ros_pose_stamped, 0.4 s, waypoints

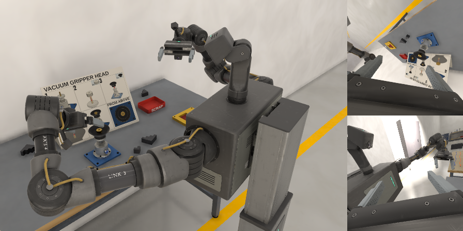R 374 -93 464, -47 88 -7, 88 47 -2, 110. L 471 297 309, 11 -75 -65, 85 41 -33, 110. Base. Camera -357 896 968, 51 -68 -53, -80 -60 0
right_pose: {position: {x: 0.3741, y: -0.0933, z: 0.4642}, orientation: {x: -0.384, y: -0.623, z: -0.345, w: 0.588}}
right_gripper: {position: 0.1100}
left_pose: {position: {x: 0.4710, y: 0.2970, z: 0.3091}, orientation: {x: 0.425, y: 0.802, z: -0.338, w: 0.248}}
left_gripper: {position: 0.1100}
base: {forward: 0.0000, left: 0.0000, turn_left: 0.000}

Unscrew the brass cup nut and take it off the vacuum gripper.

right_pose: {position: {x: 0.3736, y: -0.0938, z: 0.4643}, orientation: {x: -0.383, y: -0.623, z: -0.345, w: 0.588}}
left_pose: {position: {x: 0.5304, y: 0.1775, z: 0.2453}, orientation: {x: 0.642, y: 0.691, z: -0.287, w: 0.168}}
